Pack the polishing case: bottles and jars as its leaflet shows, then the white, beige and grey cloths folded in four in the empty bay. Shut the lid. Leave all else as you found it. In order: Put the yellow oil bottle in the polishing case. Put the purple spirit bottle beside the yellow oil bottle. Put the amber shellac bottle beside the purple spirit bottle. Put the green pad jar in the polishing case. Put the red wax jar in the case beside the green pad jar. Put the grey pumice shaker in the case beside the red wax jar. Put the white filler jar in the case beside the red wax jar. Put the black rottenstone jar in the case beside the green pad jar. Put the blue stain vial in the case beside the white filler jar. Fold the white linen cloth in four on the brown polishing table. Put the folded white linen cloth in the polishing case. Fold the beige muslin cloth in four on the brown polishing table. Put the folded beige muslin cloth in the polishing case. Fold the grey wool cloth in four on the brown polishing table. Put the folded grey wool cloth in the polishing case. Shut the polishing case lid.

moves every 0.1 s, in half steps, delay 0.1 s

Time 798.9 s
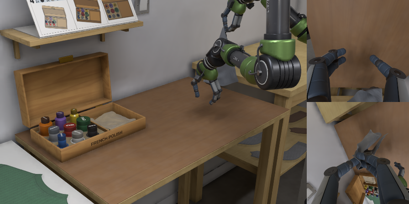C523 R582594668475593528547537420000t500496641i512504643m488508645e671593608 L557651617501599515422491563057t500538646i512464646m488463647e591590515

R503500497500522500500 L538486503523464499500
R501498499500524500500 L538488503523464499500
R501498499500524500500 L540488505521462498500
R500498497500524500500 L541488506521462498500m500501500
R500500497500524500500 L540488508521462498500
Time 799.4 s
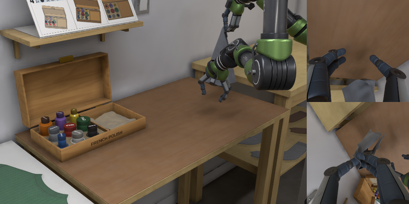C523 R582594668479593532533537413000t500496641i512504643m488508645e668593609 L565649618496595530409484538057t500538646i512464646m488463647e587589509

R500498497500524500500 L538488509521464498500
R501498499500524500500 L538490512523464499500
R501498499500522500500 L538490512524464498500t500499500i500501500m500501500
R501498499500520500500 L540490513525466497500m500500499
R501498499500516500500 L540490516528468496500m500500499
